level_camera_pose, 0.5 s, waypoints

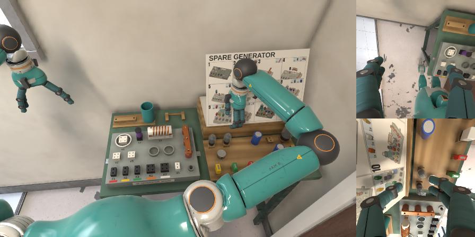R 206 642 563, -1 100 0, 23 0 -97, 54, tips 0 -36 145, 12 35 146, -12 35 146. L -451 511 521, 0 100 0, 98 0 18, 126, tips 0 75 145, 12 -74 147, -12 -74 147. Base. Camera 1621, -1 75 66, 100 1 0
R552661391499600500523500403054t500500500i500500500m500500500 L387628380500600500598500518126t500500500i500500500m500500500 B500500500

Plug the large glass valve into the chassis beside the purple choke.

R603663391500600500532500405054
